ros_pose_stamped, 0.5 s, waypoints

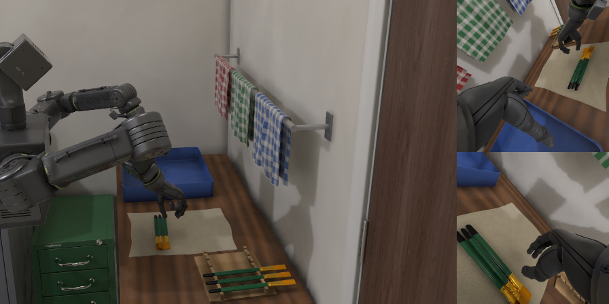R 453 9 76, -1 0 -100, 100 7 -1, 23, tips 13 22 104, 20 57 105, 5 58 105, -8 34 55, -18 33 50. L 430 271 182, 0 0 -100, -82 57 0, 81, tips 13 10 103, 18 -89 104, 3 -90 105, -11 -90 102, -24 -88 86. Base. Camera 205 -1436 781, 26 91 -33, 96 -27 2
right_pose: {position: {x: 0.4531, y: 0.0090, z: 0.0762}, orientation: {x: -0.681, y: -0.732, z: 0.004, w: 0.006}}
right_gripper: {position: 0.0231}
right_thumb: {thumb_x: 0.0126, thumb_y: 0.0217, thumb_z: 0.1044}
right_index: {index_x: 0.0200, index_y: 0.0572, index_z: 0.1053}
right_middle: {middle_x: 0.0052, middle_y: 0.0575, middle_z: 0.1054}
right_ring: {ring_x: -0.0082, ring_y: 0.0339, ring_z: 0.0555}
right_little: {little_x: -0.0178, little_y: 0.0328, little_z: 0.0496}
left_pose: {position: {x: 0.4300, y: 0.2708, z: 0.1819}, orientation: {x: 0.462, y: -0.887, z: 0.000, w: 0.002}}
left_gripper: {position: 0.0806}
left_thumb: {thumb_x: 0.0126, thumb_y: 0.0103, thumb_z: 0.1033}
left_index: {index_x: 0.0177, index_y: -0.0890, index_z: 0.1043}
left_middle: {middle_x: 0.0034, middle_y: -0.0895, middle_z: 0.1053}
left_ring: {ring_x: -0.0106, ring_y: -0.0901, ring_z: 0.1021}
left_little: {little_x: -0.0237, little_y: -0.0879, little_z: 0.0858}
base: {forward: 0.0000, left: 0.0000, turn_left: 0.000}

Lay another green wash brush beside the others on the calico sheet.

right_pose: {position: {x: 0.5032, y: -0.1130, z: 0.0861}, orientation: {x: -0.432, y: -0.900, z: 0.056, w: 0.015}}
right_gripper: {position: 0.0237}
right_thumb: {thumb_x: 0.0127, thumb_y: 0.0216, thumb_z: 0.1045}
right_index: {index_x: 0.0199, index_y: 0.0573, index_z: 0.1053}
right_middle: {middle_x: 0.0052, middle_y: 0.0576, middle_z: 0.1054}
right_ring: {ring_x: -0.0082, ring_y: 0.0338, ring_z: 0.0552}
right_little: {little_x: -0.0176, little_y: 0.0327, little_z: 0.0496}
left_pose: {position: {x: 0.4301, y: 0.2704, z: 0.1819}, orientation: {x: 0.462, y: -0.887, z: -0.001, w: 0.002}}
